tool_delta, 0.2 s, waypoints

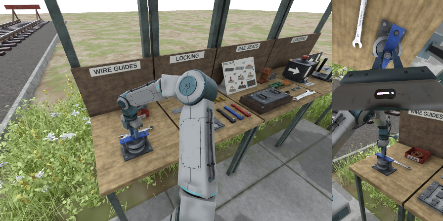R -174 578 553, 0 100 1, 80 1 -60, 27. Base. Camera 1504, 0 60 80, 100 0 0

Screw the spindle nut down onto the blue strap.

R500500500500500491473 B500500500
